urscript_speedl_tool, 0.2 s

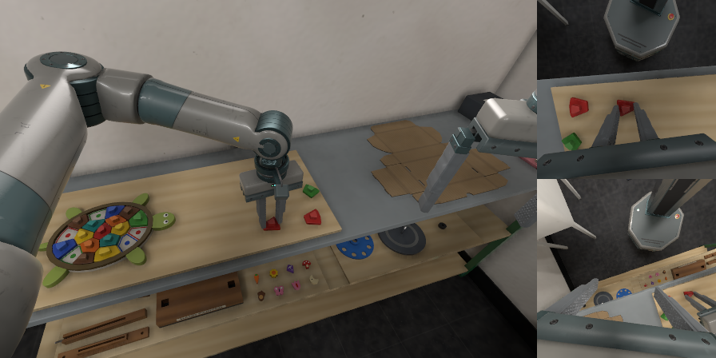R 314 311 246, 0 100 0, -98 0 20, 128. L 5 535 390, -1 100 0, -94 0 -34, 32. Base. Camera 573, 0 71 71, 100 0 0

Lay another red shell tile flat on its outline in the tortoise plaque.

speedl(in_tool([0.000, 0.000, 0.000, 0.00, 0.00, 0.00]), a=5) # right
rq_move(0) # right
speedl(in_tool([0.002, -0.004, 0.006, 0.00, 0.00, 0.00]), a=5) # left
rq_move(190) # left
set_base([0.000, 0.000, 0.00])
